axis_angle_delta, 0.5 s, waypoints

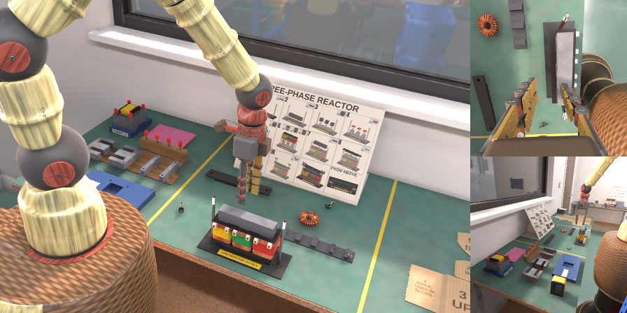R 377 -251 177, 1 -1 -100, -100 -4 -1, 42. Base. Camera -445 -601 878, 75 35 -56, 46 -89 6

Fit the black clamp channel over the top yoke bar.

position: 9.6 6.0 -4.6; rotation: 0.68 -0.36 0.64 0.6; gripper: 4.7
base: 0.0 0.0 0.0
